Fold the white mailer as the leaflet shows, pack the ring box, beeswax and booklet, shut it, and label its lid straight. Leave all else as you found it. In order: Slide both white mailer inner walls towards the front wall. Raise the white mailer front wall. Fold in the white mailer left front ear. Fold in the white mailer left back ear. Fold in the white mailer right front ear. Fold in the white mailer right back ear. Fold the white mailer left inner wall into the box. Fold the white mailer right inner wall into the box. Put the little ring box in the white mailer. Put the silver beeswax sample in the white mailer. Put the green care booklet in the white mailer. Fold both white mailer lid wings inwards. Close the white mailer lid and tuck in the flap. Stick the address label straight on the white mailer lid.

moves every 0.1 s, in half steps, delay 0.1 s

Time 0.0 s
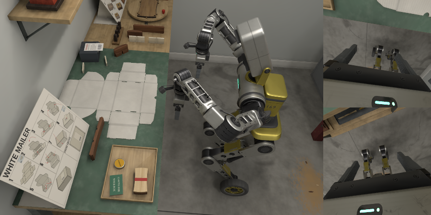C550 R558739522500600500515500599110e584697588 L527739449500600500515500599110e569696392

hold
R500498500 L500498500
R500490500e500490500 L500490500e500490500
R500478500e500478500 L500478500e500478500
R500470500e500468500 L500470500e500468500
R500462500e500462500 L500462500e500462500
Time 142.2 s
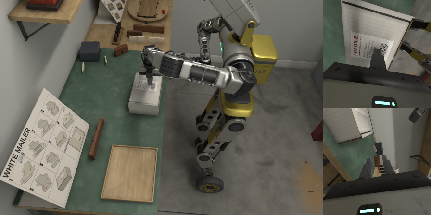C550 R514739535401514509486401501031e574723602 L491745497500600500600500490000e514658436

L512526499
hold
L500508500
hold
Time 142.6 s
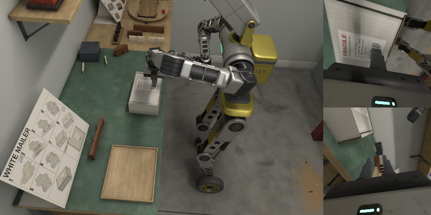C550 R514739535401514509486401501031e574723602 L497747497500600500600500490000e514657436

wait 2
L500472496
L499440488502500500510
L496438460506500500500e516462439
L498458428512500497516e521472411
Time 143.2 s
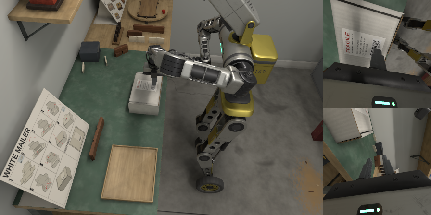C550 R514739535401514509486401501031e574723602 L497743496500600500600500490000e515654433

R500500500 L495470414514500497500
L495472412514500499524
L497474414512500499500
L497472414512500499514
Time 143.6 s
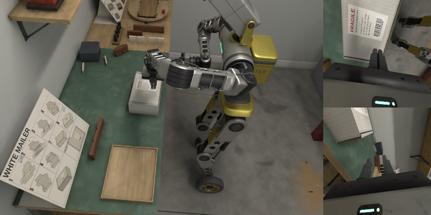C550 R514739535401514509486401501031e574723602 L496734481501600509600500491003e520650412

L497472414514500497500e552508407
L495472414514500497508e557510414
L495474416512500499500e557516422
L497476424510500499500e552522435
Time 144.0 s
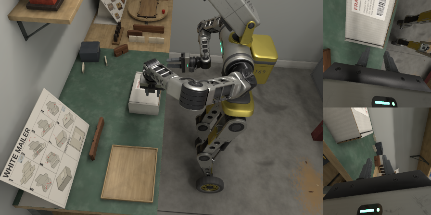C550 R514739535401514509486401501031e574723602 L496727460502598521600500491040e532652391

L499484452506500498500e534516460
L499492480e513506485
L498498496500500500500e504498498
hold
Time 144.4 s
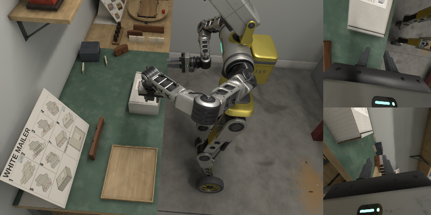C550 R514739535401514509486401501031e574723602 L495724449502597526600500490040e539655381

hold
hold
hold
hold
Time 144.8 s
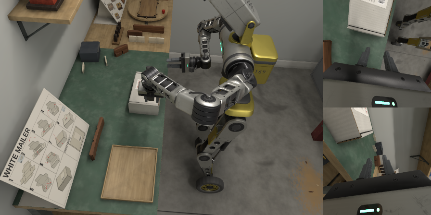C550 R514739535401514509486401501031e574723602 L495724449502597526600500491040e540655381

hold
hold
hold
hold
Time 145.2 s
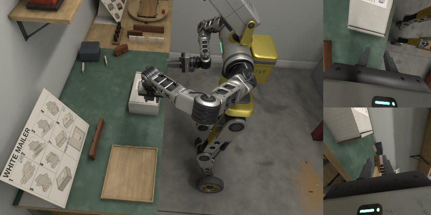C550 R514739535401514509486401501031e574723602 L495724449502597526600500491040e539655381

hold
hold
hold
hold
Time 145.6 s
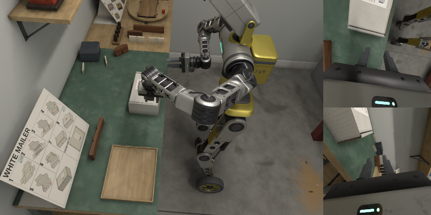C550 R514739535401514509486401501031e574723602 L495724449502597526600500491040e539655381

done
